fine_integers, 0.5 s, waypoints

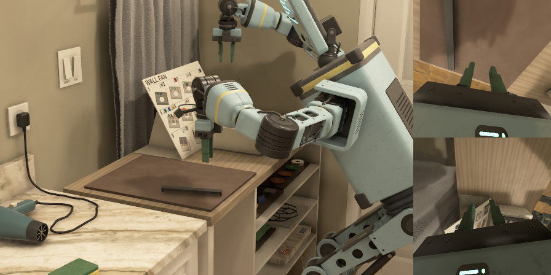R 611 -265 266, 1 0 -100, -96 -29 -1, 32. L 397 428 97, 0 -1 -100, 16 -99 1, 34. Base. Camera -333 2147 706, 38 -88 -28, -92 -39 0
61075,-26494,26580,-25218,18608,-161,3249,39724,42802,9728,31174,2452,-64,3375,0,0,0

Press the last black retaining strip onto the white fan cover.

61118,-26517,26580,-25223,18610,-160,3249,39488,51986,6322,31186,3051,-12,3375,-3,6,1
